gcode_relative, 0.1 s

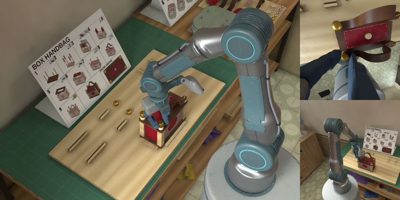R 371 64 171, -5 -15 -99, -31 -94 16, 25. Camera -260 774 1404, 45 -46 -76, -71 -70 0

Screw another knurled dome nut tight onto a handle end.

G91 G1 X1.1 Y1.1 Z-1.2 A0.2 B0.1 C6.0 S25.1
